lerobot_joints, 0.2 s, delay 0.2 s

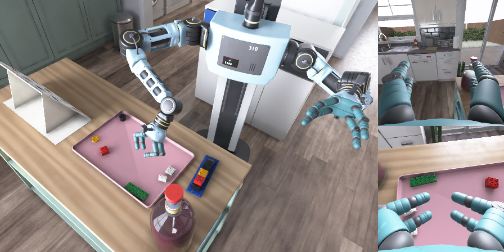R joints 92 49 -111 109 -141 74 11, 573 -250 874, 62 -29 -73, -43 -91 0, 32, tips 19 -24 109, 19 24 109, -19 24 109, -19 -24 109. L joints 12 63 19 132 -121 49 -71, 528 292 1214, 95 -30 -7, -31 -95 -6, 112, tips 19 66 131, 19 -66 131, -19 -66 131, -19 66 131. Torso joints 654. Base. Camera 1054 50 1660, -65 -17 -74, -32 94 6
{"right_j1.pos": 92.0, "right_j2.pos": 48.5, "right_j3.pos": -111.3, "right_j4.pos": 109.0, "right_j5.pos": -140.6, "right_j6.pos": 73.5, "right_j7.pos": 10.9, "right_grip.pos": 28, "right_thumb_x.pos": 18.6, "right_thumb_y.pos": -24.1, "right_thumb_z.pos": 108.8, "right_index_x.pos": 18.6, "right_index_y.pos": 23.8, "right_index_z.pos": 109.1, "right_middle_x.pos": -18.6, "right_middle_y.pos": 24.3, "right_middle_z.pos": 109.4, "right_ring_x.pos": -18.6, "right_ring_y.pos": -23.5, "right_ring_z.pos": 108.9, "left_j1.pos": 12.2, "left_j2.pos": 62.7, "left_j3.pos": 18.6, "left_j4.pos": 132.0, "left_j5.pos": -121.1, "left_j6.pos": 49.3, "left_j7.pos": -71.1, "left_grip.pos": 100, "left_thumb_x.pos": 18.6, "left_thumb_y.pos": 66.1, "left_thumb_z.pos": 131.0, "left_index_x.pos": 18.6, "left_index_y.pos": -66.1, "left_index_z.pos": 131.0, "left_middle_x.pos": -18.6, "left_middle_y.pos": -66.1, "left_middle_z.pos": 131.0, "left_ring_x.pos": -18.6, "left_ring_y.pos": 66.2, "left_ring_z.pos": 131.0, "t1.pos": 653.5, "forward.pos": 0.0, "left.pos": 0.0, "turn_left.pos": 0.0}

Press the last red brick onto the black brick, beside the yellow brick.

{"right_j1.pos": 93.0, "right_j2.pos": 60.2, "right_j3.pos": -112.8, "right_j4.pos": 104.4, "right_j5.pos": -139.9, "right_j6.pos": 67.5, "right_j7.pos": 5.8, "right_grip.pos": 29, "right_thumb_x.pos": 18.6, "right_thumb_y.pos": -23.6, "right_thumb_z.pos": 109.1, "right_index_x.pos": 18.6, "right_index_y.pos": 23.7, "right_index_z.pos": 109.6, "right_middle_x.pos": -18.6, "right_middle_y.pos": 23.8, "right_middle_z.pos": 109.4, "right_ring_x.pos": -18.6, "right_ring_y.pos": -23.8, "right_ring_z.pos": 109.1, "left_j1.pos": 12.5, "left_j2.pos": 62.9, "left_j3.pos": 18.4, "left_j4.pos": 131.9, "left_j5.pos": -121.1, "left_j6.pos": 49.4, "left_j7.pos": -70.9, "left_grip.pos": 100, "left_thumb_x.pos": 18.6, "left_thumb_y.pos": 66.1, "left_thumb_z.pos": 131.0, "left_index_x.pos": 18.6, "left_index_y.pos": -66.2, "left_index_z.pos": 131.0, "left_middle_x.pos": -18.6, "left_middle_y.pos": -66.2, "left_middle_z.pos": 131.0, "left_ring_x.pos": -18.6, "left_ring_y.pos": 66.2, "left_ring_z.pos": 131.0, "t1.pos": 652.4, "forward.pos": -0.1, "left.pos": 0.0, "turn_left.pos": 0.0}
